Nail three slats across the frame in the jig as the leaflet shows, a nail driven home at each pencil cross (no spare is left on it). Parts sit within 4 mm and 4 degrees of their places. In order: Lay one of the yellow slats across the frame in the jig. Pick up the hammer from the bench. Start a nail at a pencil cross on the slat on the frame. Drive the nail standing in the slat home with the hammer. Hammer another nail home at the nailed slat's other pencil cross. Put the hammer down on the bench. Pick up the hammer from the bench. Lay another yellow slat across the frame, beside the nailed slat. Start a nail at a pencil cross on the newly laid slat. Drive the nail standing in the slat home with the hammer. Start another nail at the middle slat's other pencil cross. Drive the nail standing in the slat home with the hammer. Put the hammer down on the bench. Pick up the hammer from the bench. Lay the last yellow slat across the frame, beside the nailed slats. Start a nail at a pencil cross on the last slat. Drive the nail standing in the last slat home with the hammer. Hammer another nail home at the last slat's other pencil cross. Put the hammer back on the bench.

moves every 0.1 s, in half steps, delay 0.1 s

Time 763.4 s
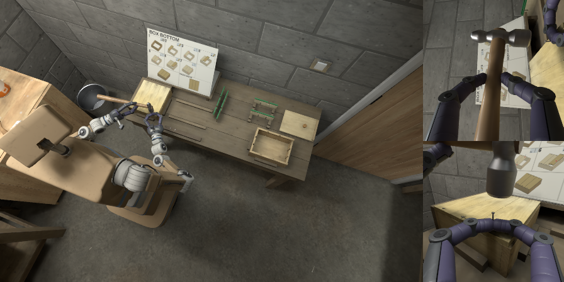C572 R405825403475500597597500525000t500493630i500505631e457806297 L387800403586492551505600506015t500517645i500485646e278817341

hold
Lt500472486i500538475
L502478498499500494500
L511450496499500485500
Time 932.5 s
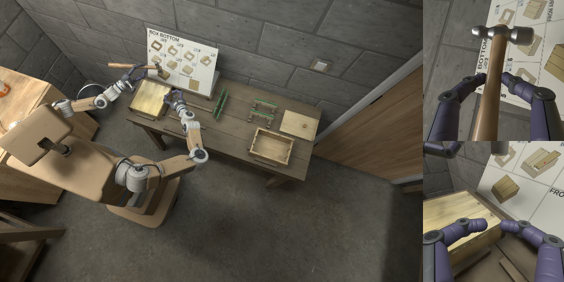C572 R431815431450524583586500552015t500484630i500515630e476779319 L399787455577482561524597498015t500517645i500485646e291794393

L500518492502500502500
L512624466503500531500
L516698448503500550500e525532463
L499544485500500510500e505504495
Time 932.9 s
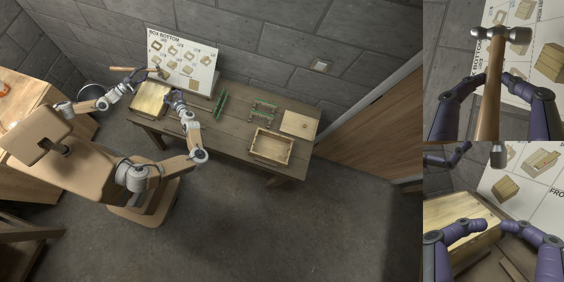C572 R431815431450524583586500552015t500484630i500515630e476779319 L400798452579487560516599500015t500517645i500485646e293797390

L483338537497500460500e488470534
L482330541497500458500
L492448508499500487500
L507616469502500527500
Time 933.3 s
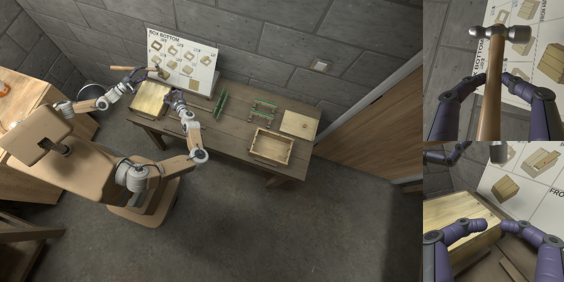C572 R431815432450524583586500552015t500484630i500515630e476779319 L399789454577481560525597499015t500517645i500486646e292795392

L516698446505500548500
L501538486502500509500e507504495
L483336537497500460500e487466538
L481332539497500460500e488466534
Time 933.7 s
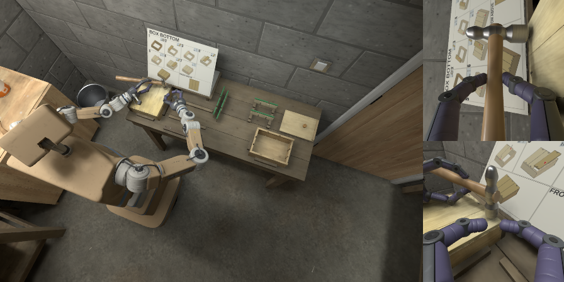C572 R432815431450524583586500552015t500484630i500515630e476779319 L400809449579492560509600501015t500518646i500486646e294799388

L492446508499502487500e500490508
L510618467502500527500e512522476
L516698448505500548500e527534461
L501544486502500511500e508508492
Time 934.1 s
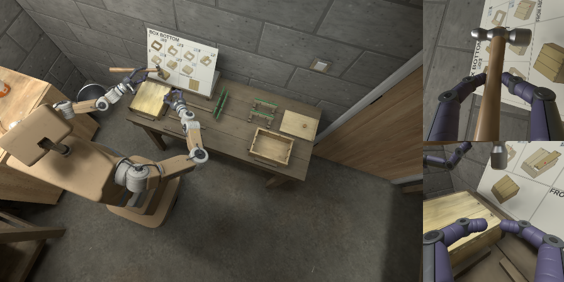C572 R431815431450524583586500552015t500484630i500515630e476779319 L400806450579491560511599500015t500518645i500486646e294799388

L484336535497500460500e489472530
L481330539497500460500
L492448508499500487500
L509620469502500527500
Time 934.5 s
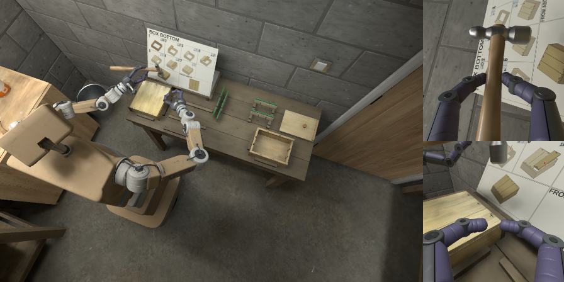C572 R432814432450524583586500552015t500484630i500515630e476779319 L398788454577481560525597500015t500517645i500486646e292795392

L516698448505500548500
L501536486502500509500e505502495
L484334535497500460500e487466538
L480326541497500458500
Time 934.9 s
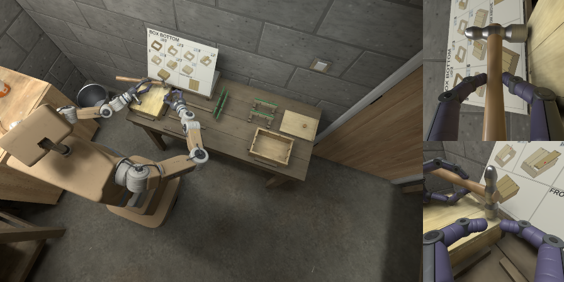C572 R432815431450524583586500552015t500484630i500515630e476779319 L400810449580493560508600501015t500518646i500486646e294799388

L492452508499502487500
L509618469502500529500
L516698448505500548500
L502546484502500511500e508506492
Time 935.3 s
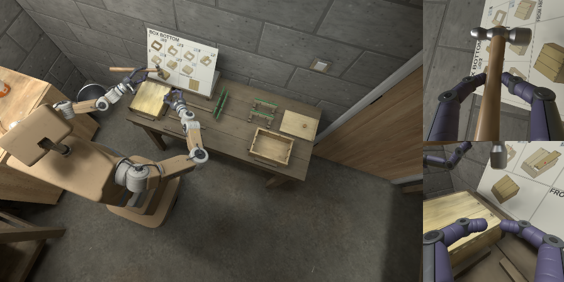C572 R431815431450524583586500552015t500484630i500515630e476779319 L399798452579487560517599500015t500517645i500486646e292797390

L483334537497500460500e488466536
L483328539497500460500
L492448508499500485500
L508620467502500527500
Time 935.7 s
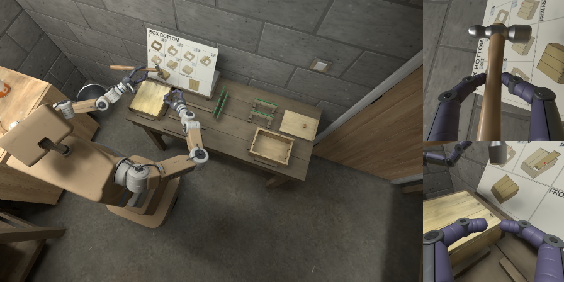C572 R432815432450524583586500552015t500484630i500515630e476779319 L398788454577481560524597499015t500517645i500485646e292795392

L516696448505500548500e525532465
L501538486502500509500e507502497
L483332537497500460500
L480330541497500460500
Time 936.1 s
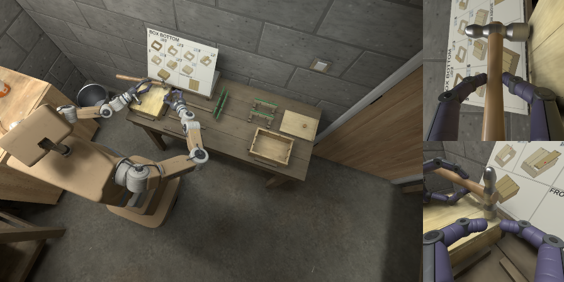C572 R432815431450524583586500552015t500484630i500515630e476779319 L400809449580492560509600501015t500518646i500486646e294799388

L489426514498502481500
hold
hold
hold
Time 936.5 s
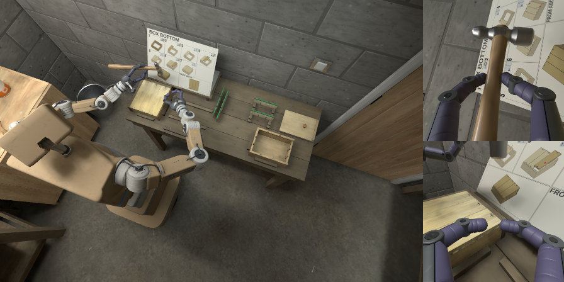C572 R431815431450524583586500552015t500484630i500515630e476779319 L398788454577480560526597499015t500517645i500485646e292795392

hold
L499496504
L501498506498500500500
hold
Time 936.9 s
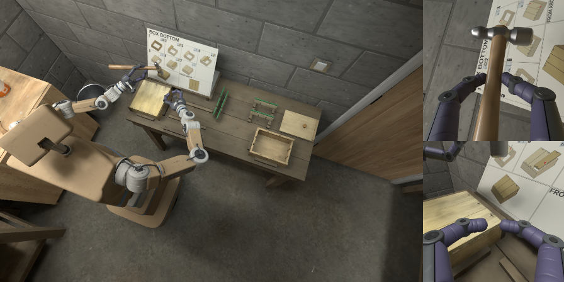C572 R431815431450524583586500552015t500484630i500515630e476779319 L398788455577480560526597499015t500517645i500485646e292795392

L499516496499500504500
L507624469503498530500
L514700448505498548500e527532461
L501540486500500510500
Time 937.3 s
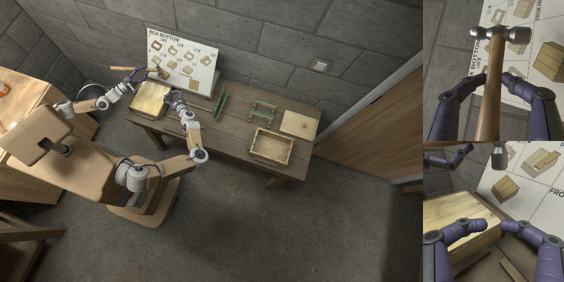C572 R431815431450524583586500552015t500484630i500515630e476779319 L400799453579487560516599499015t500517645i500485646e293797390

L485332538495500460500t500473487i500539475
L483328539495500458500
L492448508499502487500
L507618469503500530500e510516482
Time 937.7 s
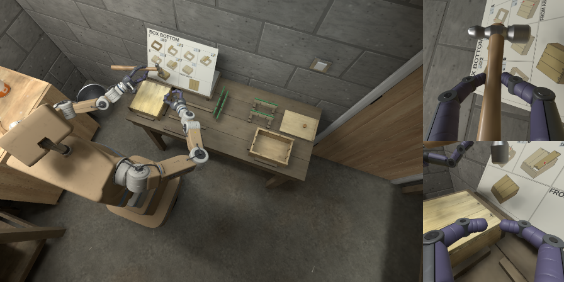C572 R432815432450524583586500552015t500484630i500515630e476779319 L399789455577482561525597498015t500517646i500486646e293795392

L514698448507500549500e526530465
L501540486502500509500t500471485i500536477e508506494
L486338536495500460500e489472532
L482330541495500460500
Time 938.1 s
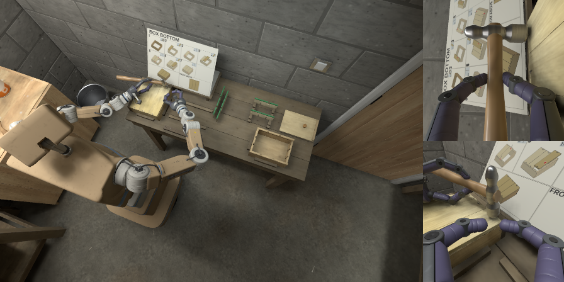C572 R432815431450524583586500552015t500484630i500515630e476779319 L401810450580493560508600500015t500519646i500487645e294798389

L492448508499500487500
L508618467504500528500
L514698448507500549500
L501540486502500509500e508504494
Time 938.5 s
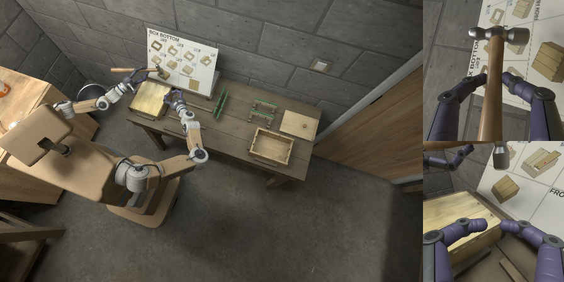C572 R431815431450524583586500552015t500484630i500515630e476779319 L400799453579488561516599499015t500518646i500486645e293797390

L485334538495500460500e488466536
L483332539495500460500
L492452506499502487500
L508616467504500528500
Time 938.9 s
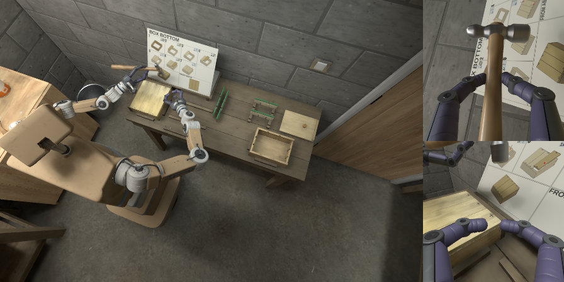C572 R432815432450524583586500552015t500484630i500515630e476779319 L399789455577482561524597498015t500517646i500486645e292795393

L514698448507500549500e527532461
L502546484502500511500e508506494
L485332540495500460500e488468534
L483332539495500460500
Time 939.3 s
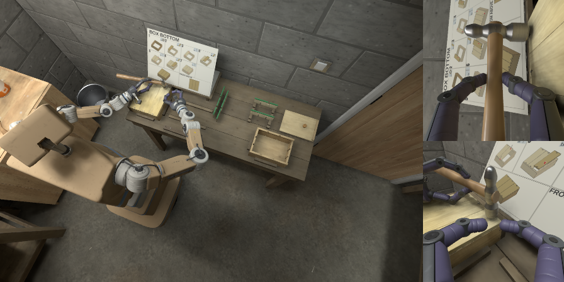C572 R432815431450524583586500552015t500484630i500515630e476779319 L401809450580493560509600500015t500518646i500485645e294798389

L491444510499500485500
L508620467504500528500
L514698446507500549500e525534463
L499536485502500509500e505504497
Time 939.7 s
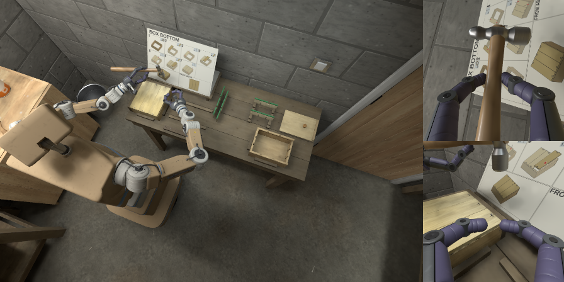C572 R431815431450524583586500552015t500484630i500515630e476779319 L400800453579488560516599499015t500517646i500485645e293797390

L485334538495500460500e486468534
L484328542495500458500
L491432512
hold
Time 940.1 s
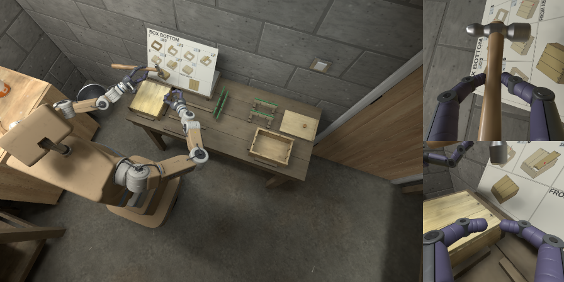C572 R431815432450524583586500552015t500484630i500515630e476779319 L399789455577481561525597498015t500517645i500485646e292794393

hold
hold
hold
L498494502496500501500
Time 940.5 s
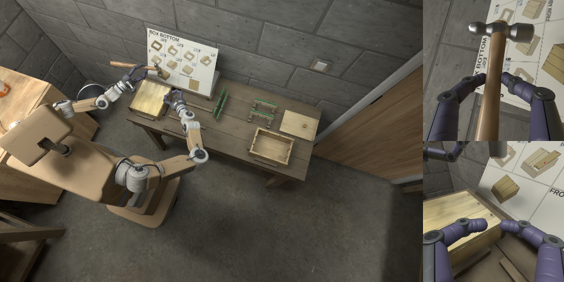C572 R432815431450524583586500552015t500484630i500515630e476779319 L399788455577481561525597498015t500517645i500485646e292795393

L500494502493500503500
hold
L499516494499500504500
L508624467503500531500
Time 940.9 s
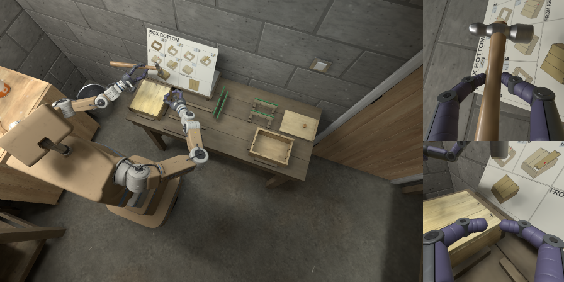C572 R432815431450524583586500552015t500484630i500515630e476779319 L399788456578484561524597495015t500517645i500485646e292794393

L514700448507500551500
L501536488502500509500e507504495
L488336536493502459500e485464538
L482328541493502459500
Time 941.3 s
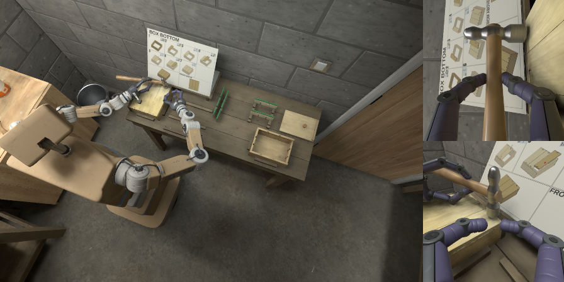C572 R432815431450524583586500552015t500484630i500515630e476779319 L401810451579497561506600498015t500517646i500485645e294798389

L492448508499500487500
L505618468504498528500
L514698446508500547500e527536461
L501536486502500509500e507504495
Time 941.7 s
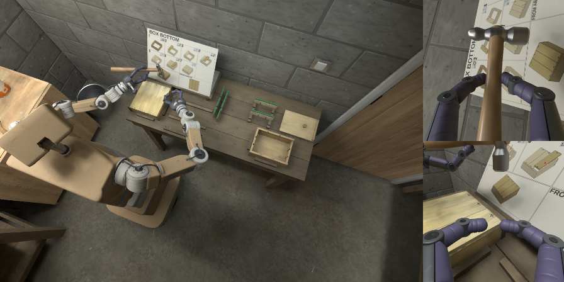C572 R431815431450524583586500552015t500484630i500515630e476779319 L400800453579492561513599496015t500517645i500485645e293796391

L485332538495500460500e486468534
L482330541495500460500
L491448510499500487500
L507618469504500528500
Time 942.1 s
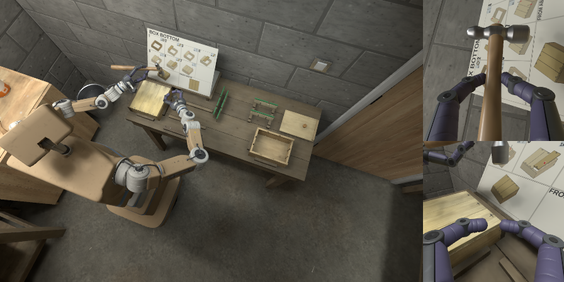C572 R432814432450524583586500552015t500484630i500515630e476779319 L399789456578485561522597495015t500517645i500485645e292794394

L514698446507500549500
L499536485502500509500e507504495
L486334536495500460500e485464538
L484328542495500458500e488464536
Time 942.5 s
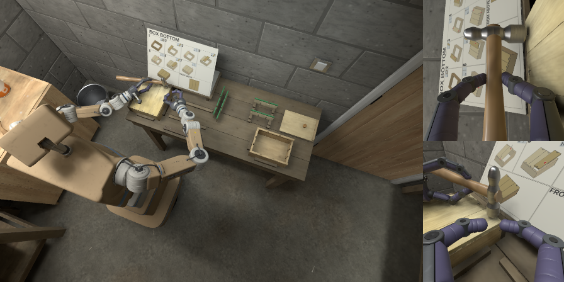C572 R432815431450524583586500552015t500484630i500515630e476779319 L401810450579497561506600497015t500517646i500485645e294798389

L491450510499502487500e500490508
L507618469504500528500e512524474
L512698447507500549500e528536459
L502538484502500509500e508508492
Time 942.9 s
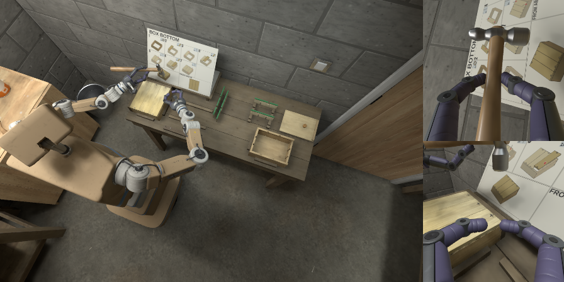C572 R431814431450524583586500552015t500484630i500515630e476779319 L400800454579492561514599496015t500517645i500485646e292796392

L486334536495500460500e487470532
L482326541495500460500
L491450510499500487500
L507620469504500528500
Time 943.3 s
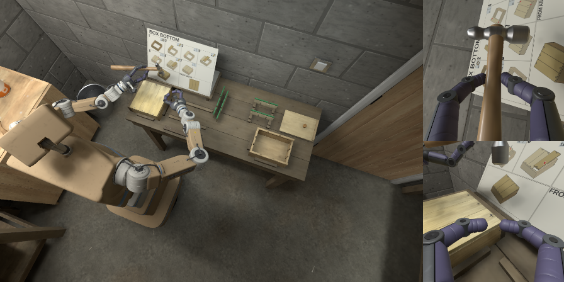C572 R432814432450524583586500552015t500484630i500515630e476779319 L399789456578486561522597495015t500517645i500485646e292794394

L514698446508500547500e527534461
L502542484502500511500
L487330538495500460500
L482330541495500460500
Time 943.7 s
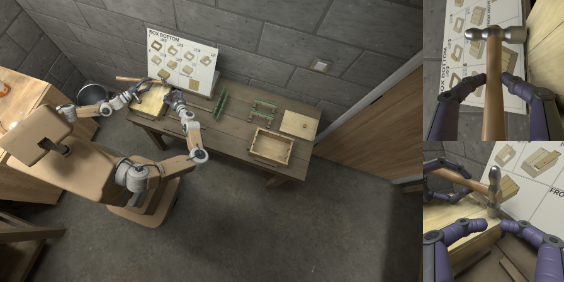C572 R432815431450524583586500552015t500484630i500515630e476779319 L401810450579497561506600497015t500517646i500485645e294798389

L489428514498500481500
L496488499
hold
hold
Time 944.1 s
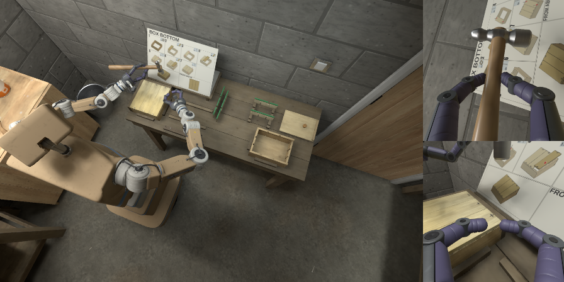C572 R431815431450524583586500552015t500484630i500515630e476779319 L399788456578485561523597495015t500516645i500484646e292794393

hold
L494496490504500499500
L492498482510498500500
hold
